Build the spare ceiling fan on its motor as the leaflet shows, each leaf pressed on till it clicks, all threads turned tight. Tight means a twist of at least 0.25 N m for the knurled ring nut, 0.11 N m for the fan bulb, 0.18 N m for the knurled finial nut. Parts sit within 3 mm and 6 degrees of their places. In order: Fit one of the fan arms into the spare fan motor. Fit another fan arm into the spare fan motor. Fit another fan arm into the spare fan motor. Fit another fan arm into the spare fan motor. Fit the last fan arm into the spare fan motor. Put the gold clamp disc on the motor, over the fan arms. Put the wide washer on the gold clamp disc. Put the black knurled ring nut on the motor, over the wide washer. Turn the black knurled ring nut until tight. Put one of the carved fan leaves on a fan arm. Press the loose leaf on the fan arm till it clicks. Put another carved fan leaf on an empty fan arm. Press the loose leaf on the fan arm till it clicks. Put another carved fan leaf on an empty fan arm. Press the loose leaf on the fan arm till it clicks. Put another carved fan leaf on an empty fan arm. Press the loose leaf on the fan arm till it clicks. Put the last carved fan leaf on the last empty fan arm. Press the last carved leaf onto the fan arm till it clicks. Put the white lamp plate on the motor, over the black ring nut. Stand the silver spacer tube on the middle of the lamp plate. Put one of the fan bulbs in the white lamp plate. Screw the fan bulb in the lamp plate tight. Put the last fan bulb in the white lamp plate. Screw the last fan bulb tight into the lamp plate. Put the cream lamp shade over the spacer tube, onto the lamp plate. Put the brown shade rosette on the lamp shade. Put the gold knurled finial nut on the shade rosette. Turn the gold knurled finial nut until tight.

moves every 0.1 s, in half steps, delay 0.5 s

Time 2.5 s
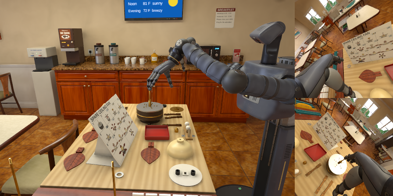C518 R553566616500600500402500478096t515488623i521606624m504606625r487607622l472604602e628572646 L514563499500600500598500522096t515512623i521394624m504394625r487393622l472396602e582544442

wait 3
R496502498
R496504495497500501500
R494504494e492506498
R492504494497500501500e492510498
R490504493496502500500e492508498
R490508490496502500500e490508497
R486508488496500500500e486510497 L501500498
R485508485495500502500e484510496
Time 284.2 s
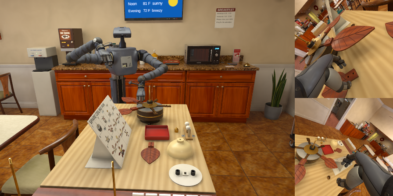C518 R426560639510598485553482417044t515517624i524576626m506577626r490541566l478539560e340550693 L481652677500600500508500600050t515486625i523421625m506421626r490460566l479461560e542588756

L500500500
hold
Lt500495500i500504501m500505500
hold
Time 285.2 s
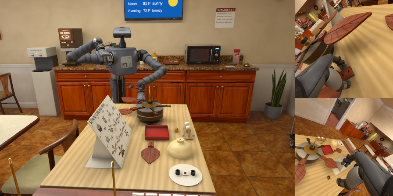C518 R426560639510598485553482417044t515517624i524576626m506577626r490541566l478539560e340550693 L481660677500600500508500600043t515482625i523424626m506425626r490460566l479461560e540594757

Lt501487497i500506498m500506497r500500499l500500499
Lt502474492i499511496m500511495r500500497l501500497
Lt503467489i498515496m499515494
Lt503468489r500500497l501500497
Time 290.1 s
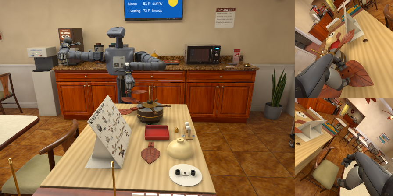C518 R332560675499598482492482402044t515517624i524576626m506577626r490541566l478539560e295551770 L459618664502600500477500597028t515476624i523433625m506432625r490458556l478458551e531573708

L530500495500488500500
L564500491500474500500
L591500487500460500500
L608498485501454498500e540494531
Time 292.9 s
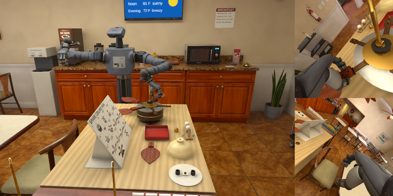C518 R331560675499598482493482402044t515517624i524576626m506577626r490541566l478539560e295550770 L517629655502600504408500539028t515476624i523433625m506433625r490458556l478458551e548575722

hold
hold
hold
hold
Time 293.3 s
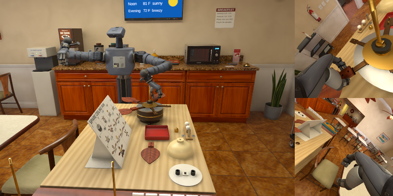C518 R331560676499598482493482402044t515517624i524576626m506577626r490541566l478539560e295550770 L517630655502600503408500539028t515476624i523433625m506433625r490458556l478458551e548576722

L500494500
L500488500
L500488500
hold
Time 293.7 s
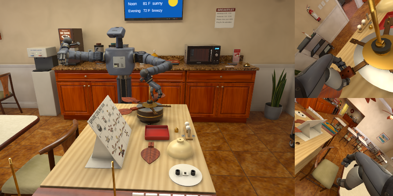C518 R331560675499598482493482402044t515517624i524576626m506577626r490541566l478539560e295551770 L517629655502600504408500539028t515476624i523433625m506433625r490458556l478458551e548576722

hold
hold
hold
L501502498
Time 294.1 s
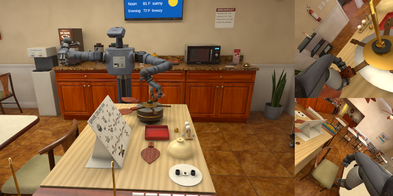C518 R331560675499598482493482402044t515517624i524576626m506577626r490541566l478539560e295550770 L517628655502600504408500539028t515476624i523433625m506433625r490458556l478458551e548575722

L502504496
L501508498501498498500
L500508500
L500508500500500500500t504469489r500499499
L501508503
L501508503
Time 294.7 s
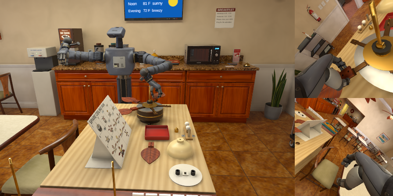C518 R331560675499598482493482402044t515517624i524576626m506577626r490541566l478539560e295550770 L517628655502600504408500539028t515476624i523433625m506433625r490458556l478458551e548575722

L499510502
L499508502
hold
hold
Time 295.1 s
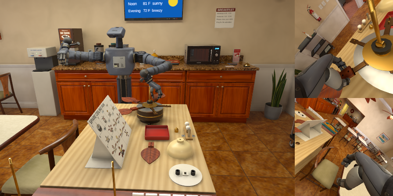C518 R331560675499598482493482402044t515517624i524576626m506577626r490541566l478539560e295550770 L517630654502600504408500538028t515476624i523433625m506433625r490457556l478458551e548576721

L502500501
L503500499500502500500
L503500499500504500500
hold
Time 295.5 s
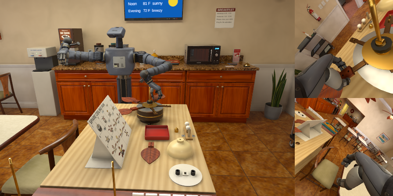C518 R331560675499598482493482402044t515517624i524576626m506577626r490541566l478539560e295550770 L517632655502600504408500538028t516476624i523433625m506433625r490457556l478458551e548577722

hold
Lt502476492i499512497m499511496
L500502500t501492498i500504499m500504499
L500500500t500501500i500499500m500499500
Lt500502500i500498500m500498500
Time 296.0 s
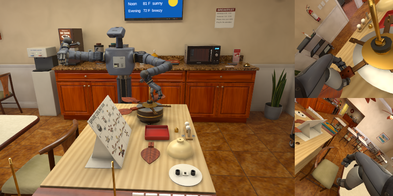C518 R331560675499598482493482402044t515517624i524576626m506577626r490541566l478539560e295550770 L518632654502600504408500540028t516476624i523433625m506433625r490457556l478458551e548577722

L500498500t500503500i500497500m500497500
L500494500t500503500i500496500m500496500
L500486500t500506500i500494500m500494500r500502504l500502504
L502478501t499504500m500495500l500501503
L508480498t499502500i500497500r500502507l501502506
L520488492l500500503
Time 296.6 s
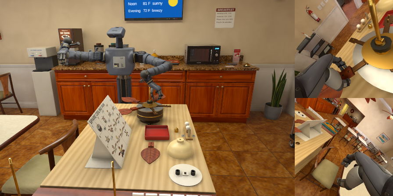C518 R331560675499598482493482402044t515517624i524576626m506577626r490541566l478539560e295550770 L518632654502600504408500540033t516479624i524431625m506431625r490457556l478458551e548577722

L534496487495498502500t500499500r500500504l500500503
L542502486492494502500r500500502l500500502
L528504490r500500502
L511502497r500500502
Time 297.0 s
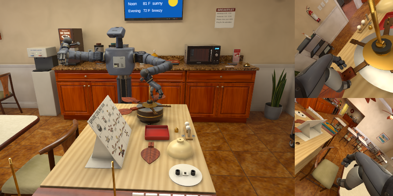C518 R331560675499598482493482402044t515517624i524576626m506577626r490541566l478539560e295550770 L518628654502600504408500540044t515484624i524425625m506424625r490459559l478460554e548576722

Ll501500501
hold
Ll500501501
L500508500499500502500
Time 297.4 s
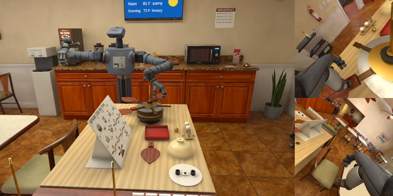C518 R331560675499598482493482402044t515517624i524576626m506577626r490541566l478539560e295550770 L525628652501600501407501538044t515483624i524424625m506424625r490460564l478460558e551575725

L500516500
L500518500
L499524502
L500530500
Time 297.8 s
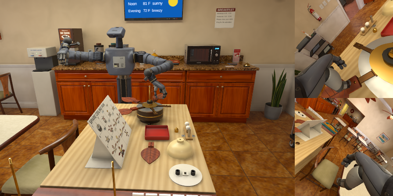C518 R331560675499598482493482402044t515517624i524576626m506577626r490541566l478539560e295550770 L525628651501600501407501538044t515483624i524424625m506424625r490460566l479460559e551575725

L503532499
L504532500t501502501e496504495
Le496504495
L502524501
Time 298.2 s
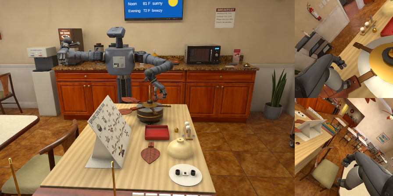C518 R331560676499598482493482402044t515517624i524576626m506577626r490541566l478539560e295550770 L525629651499600499407500538043t515482624i524424625m506424625r490460566l478461560e551575725

L502518501
L502512501t501502501
L502504501
L502496501t501502501
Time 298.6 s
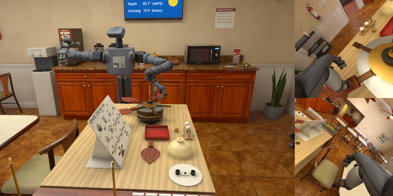C518 R331560676499598482493482402044t515517624i524576626m506577626r490541566l478539560e295550770 L525629651498600499407499538043t514482624i524424625m506424625r490460566l478461560e551575725

L500490500
hold
Lt500499500
L500498500
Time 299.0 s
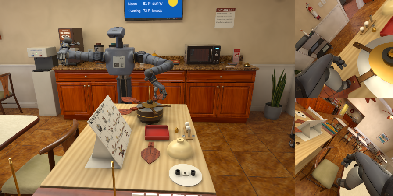C518 R331560675499598482493482402044t515517624i524576626m506577626r490541566l478539560e295551770 L525629651498600500407499538044t515483624i524424625m506424625r490460566l478461560e551575725

Lt499499499
hold
hold
L487480507500510500500t500502500i500497500m500497500
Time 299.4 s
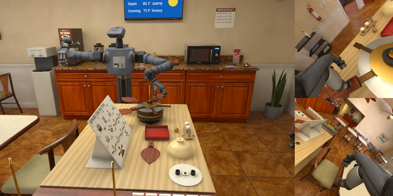C518 R331560675499598482493482402044t515517624i524576626m506577626r490541566l478539560e295551770 L525628651500600500407500538046t516484625i524424625m506424625r490460566l478461560e551575725

L470462514500522500500
L445462523500536500500
L425474530500550500500e509488509
L414484534500558500500e509490509
L411490534500558500500e506492506
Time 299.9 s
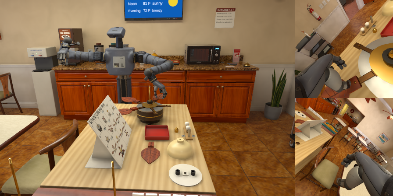C518 R331560675499598482493482402044t515517624i524576626m506577626r490541566l478539560e295550770 L525627651500600500408500538045t515483624i524424625m506424625r490460566l478461560e551575725

L410494536500558500500
L410494536500558500500
L410496536502558501500
L410498536502558501500
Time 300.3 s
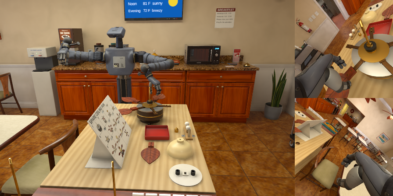C518 R331560675499598482493482402044t515517624i524576626m506577626r490541566l478539560e295550770 L512620657500600500424500565049t515485624i524421625m506421626r490460566l478461560e553572727

L410500536502558501500
L411500534499558502500e490496485
L411498534499558502500
L412500537502558501500
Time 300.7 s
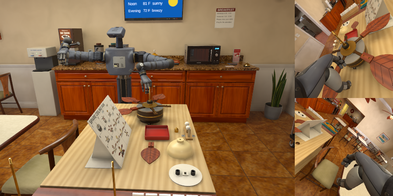C518 R331560675499598482493482402044t515517624i524576626m506577626r490541566l478539560e295550770 L492619665501600499459501591049t515485624i524421625m506421626r490460566l478461560e553571727

L412502537502558501500
L411506534499558502500
L411508534499558502500
L412512537502558501500e463504467
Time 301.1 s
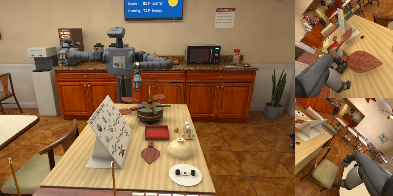C518 R331560675499598482493482402044t515517624i524576626m506577626r490541566l478539560e295550770 L473619672501600499502501600049t515485624i524421625m506421626r490460566l478461560e551572724

L413516535502558501500
L414520534500558500500
L414528534499558502500
L417536533501556503500
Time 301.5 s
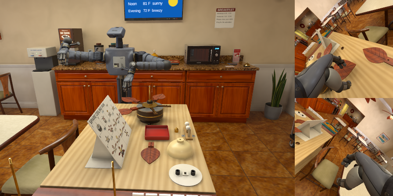C518 R331560675499598482493482402044t515517624i524576626m506577626r490541566l478539560e295550770 L453619680500600499544501590049t515485624i524421625m506421626r490460566l478461560e545573718

L425546530502556501500
L433556528500558500500
L445572523499558502500e451520481
L458578516499556502500e456522485
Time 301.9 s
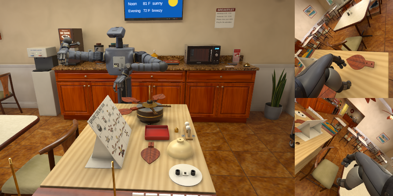C518 R331560675499598482493482402044t515517624i524576626m506577626r490541566l478539560e295550770 L434623688501600499578500562049t515485624i524421625m506421626r490460566l478461560e536575711

L477570508499546502500
L491554504502532501500
L500528500500516500500
L502508501499506502500
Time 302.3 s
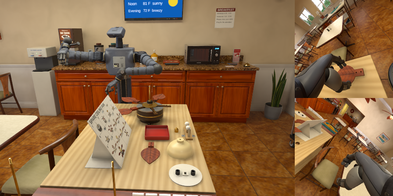C518 R331560675499598482493482402044t515517624i524576626m506577626r490541566l478539560e295550770 L418634694500600500597500523049t515485624i524421625m506421626r490460566l478461560e523580704

hold
L500500500500500500500
L500502500
L499514502
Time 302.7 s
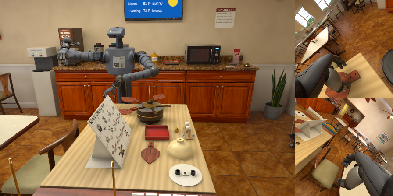C518 R331560675499598482493482402044t515517624i524576626m506577626r490541566l478539560e295551770 L414648696500600500600500493049t515485624i524421625m506421626r490460566l478461560e516585702

L499528502501500498500
L499542502
L499548502501500498500
L501544503
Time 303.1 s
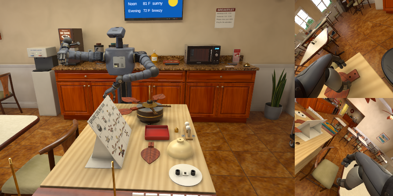C518 R331560675499598482493482402044t515517624i524576626m506577626r490541566l478539560e295551770 L414648696499600500600501492049t515485624i524421625m506421626r490460566l478461560e516585702

L500530500
L500516500
hold
hold
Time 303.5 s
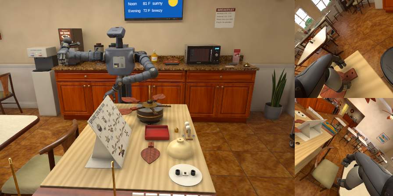C518 R331560675499598482493482402044t515517624i524576626m506577626r490541566l478539560e295551770 L414655697500600500600500492049t515485624i524421625m506421626r490460566l478461560e514588703

hold
Lt500495500i500505500m500505500
hold
Lt500495500i500505500m500505500
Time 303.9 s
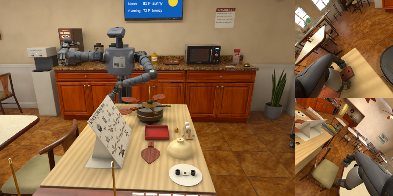C518 R331560675499598482493482402044t515517624i524576626m506577626r490541566l478539560e295551770 L414661697500600501600500492049t515485624i524421625m506421626r490460566l478461560e513592704

Lt500496500i500505500m500505500
Lt500496500i500505500m500505500
Lt500496500i500505500m500505500
Lt500496500i500505500m500505500
Lt500499500i500501500m500501500
Lt501487497i499505498m500505497r500500498l501499499
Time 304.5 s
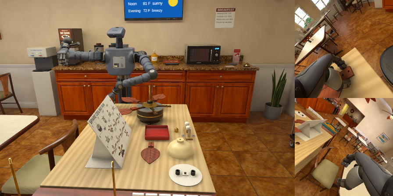C518 R331560675499598482493482402044t515517624i524576626m506577626r490541566l478539560e295551770 L414661697500600501600500492040t515480624i524426625m506426625r490460566l478461560e513592704

Lt502475493i499511497m499511496r500500497l501500497
Lt503469489i498515496m499515494r500500497l501500497
Li498515496r500500497l501500497
Lt503470489i498516495m500516494r500500497
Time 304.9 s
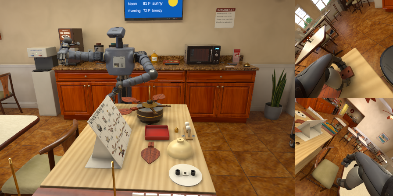C518 R331560675499598482493482402044t515517624i524576626m506577626r490541566l478539560e295551770 L414660697500600501600500492032t515478625i524431626m506431626r490460566l478461560e513592704

Lr500500497l500500498
Lr500500497l500500498
hold
Lr500499497l500499498
L500482500498498499500
